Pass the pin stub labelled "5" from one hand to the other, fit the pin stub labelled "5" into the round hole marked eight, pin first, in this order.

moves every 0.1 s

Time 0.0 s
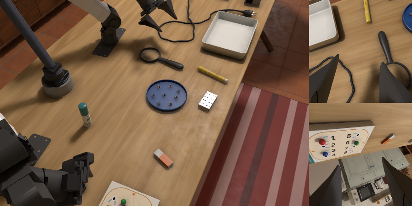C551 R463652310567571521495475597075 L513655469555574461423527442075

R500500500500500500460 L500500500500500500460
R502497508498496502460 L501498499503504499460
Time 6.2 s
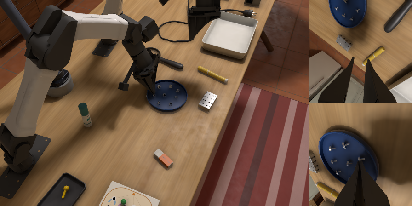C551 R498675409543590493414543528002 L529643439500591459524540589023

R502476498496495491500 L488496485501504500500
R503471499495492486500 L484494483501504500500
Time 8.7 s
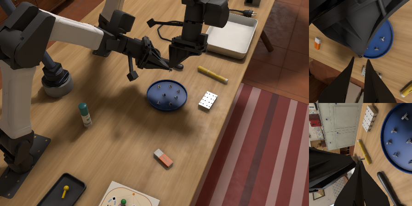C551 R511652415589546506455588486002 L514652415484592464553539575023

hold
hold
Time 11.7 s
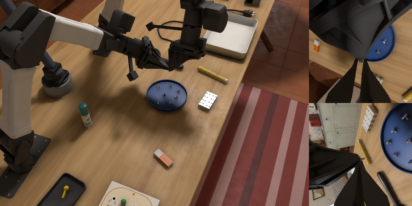C551 R511652415589546506455588486002 L513654414483592464553539576012

R499494499500500499513
hold
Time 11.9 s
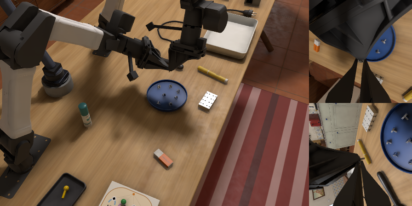C551 R511652415588546506455588486014 L513654414483592464553539575011

R499493500
hold
L500501500
R496491501 L502501499
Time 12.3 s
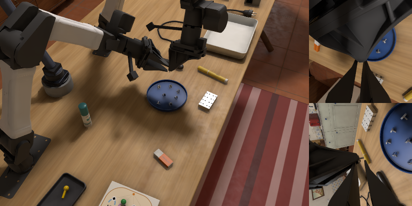C551 R511652415588546506455588486015 L513654414483592464553539575011

R490489502 L506502498501500499500
R482486498 L512504495502501496500
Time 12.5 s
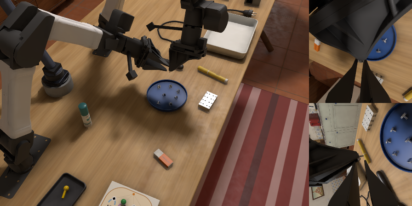C551 R509651416589546506455588486015 L514654413483592464553539575011

R475485492500501500500 L522506495504502491500
R474489481500502506500 L537509492506503486500
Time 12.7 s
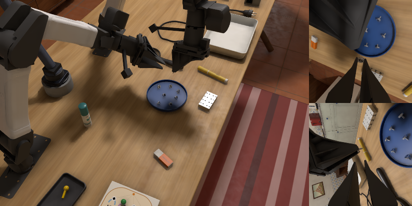C551 R505649415589546506455588486015 L517655413487593466555535576011

R476494472501502513500 L550511490507503483500
R477498464501502518500 L557514489507503482500
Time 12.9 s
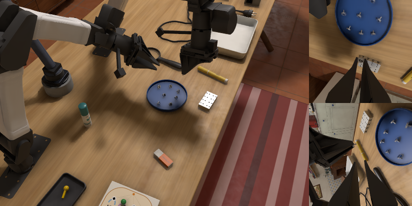C551 R501648410585552505449585487015 L527656411497596471559525577011

R478500457501502520500 L557518490506503482500
R480500450501503520500 L554525492506504482500
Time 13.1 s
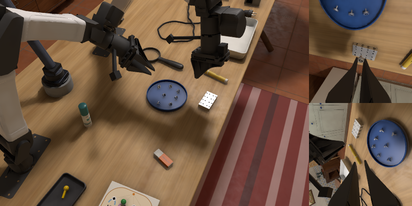C551 R497648403578563505438577487015 L537659410508597476563514576011

R480500448501503519500 L548530495506503483500
R483499457501502515500 L533531498505502488500
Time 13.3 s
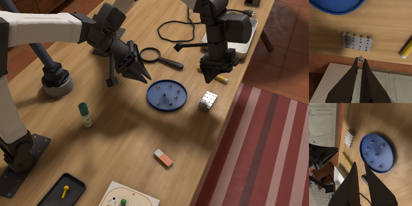C551 R494647393569572503429569489015 L546664409519596479566504575011

R487499470501502510500 L517529500
R492499484501501505500 L506521502
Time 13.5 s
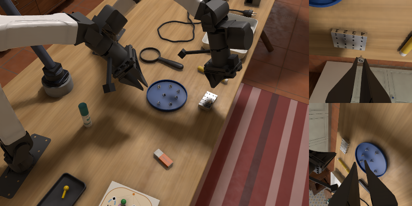C551 R492647387564577503424564490015 L550668408523595480566499575011

L503513501501500500500
L502508502
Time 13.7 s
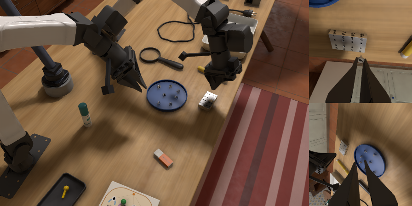C551 R491647386563578503423563490015 L551669408524595480566499575011

hold
L500507502
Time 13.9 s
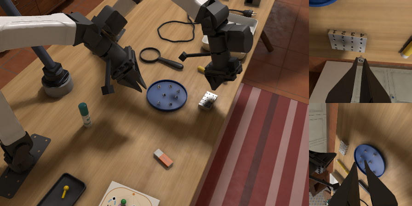C551 R491647386563578503423563490015 L551670408524595480566499575011

L500508499502501502500
L500510497503501503500
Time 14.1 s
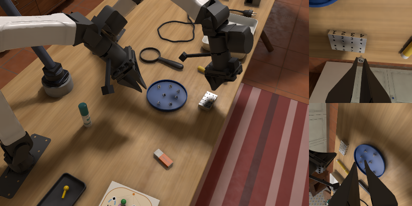C551 R491647386563578503423563490015 L550670407523595481567499575011

L501511497503501504500
L500510498
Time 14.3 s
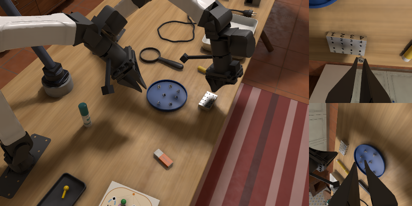C551 R491647386563578503423563490015 L551672407520596483567499575011

L500510498501500501500
L500510498
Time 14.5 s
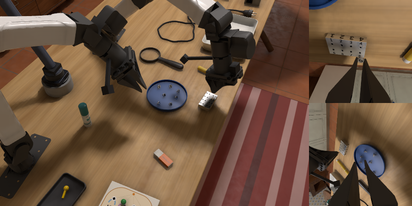C551 R491647386563578503423563490015 L551673407520596483567499575011

L499509498
hold
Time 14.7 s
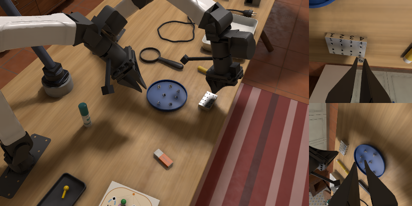C551 R491647386563578503423563490015 L551673407521596482567499575011

L498509499
hold
hold
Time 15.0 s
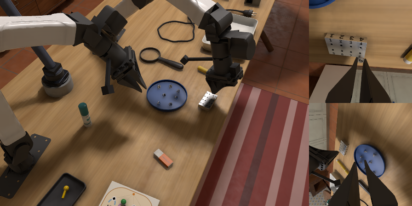C551 R491647386563578503423563490015 L551673407521596483567499575011

hold
L498507498
L498507497500501501500
L498507497
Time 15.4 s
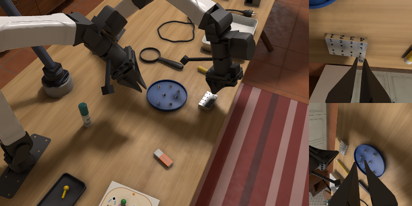C551 R491647386563578503423563490015 L551673406521596482567500574011

L498509497
L498510498
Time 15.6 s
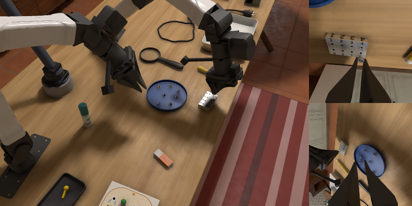C551 R491647386563578503423563490015 L551674406521596482567500574011

L498511499
hold
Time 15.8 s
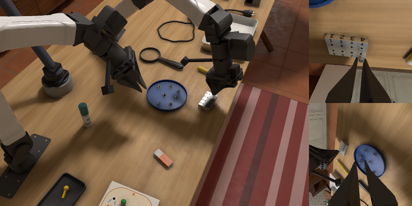C551 R491647386563578503423563490015 L551674406521596482567500574011

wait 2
R498500497
hold
L497508498
L498509498
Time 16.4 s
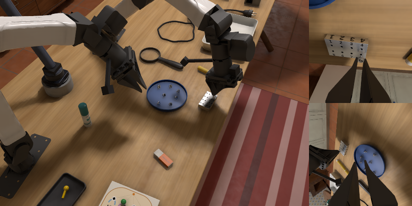C551 R491647386563578503423563490015 L551674406521596482567500574011

L498511498
hold
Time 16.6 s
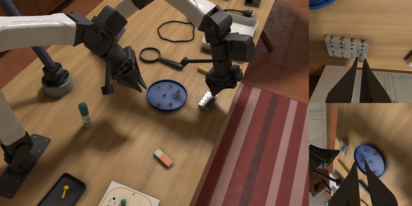C551 R491647386563578503423563490015 L551675406520596482567500574011

hold
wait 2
L499510498
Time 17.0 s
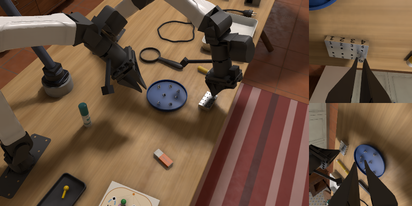C551 R491647386563578503423563490015 L551675406520596482567500574011

L499512498
L499512498
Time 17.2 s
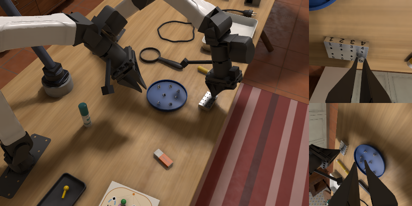C551 R491647386563578503423563490015 L551676406520596482567500574011

L499511499500501500500
hold
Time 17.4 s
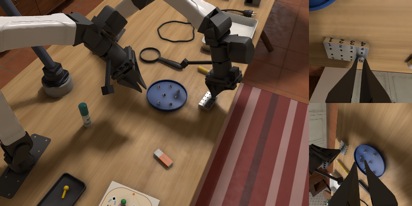C551 R491647386563578503423563490015 L551676406521596481567500574011

hold
L498509498501500501510
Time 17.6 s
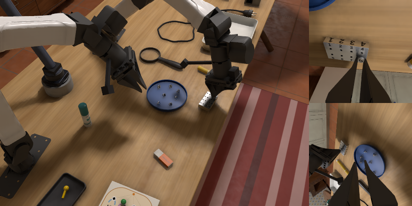C551 R491647386563578503423563490015 L551676406521596481567500574011

L499505499501500501507
L499502499
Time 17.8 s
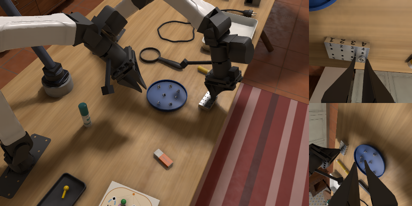C551 R491647386563578503423563490015 L551676406521596482567500574018

hold
L500502499
hold
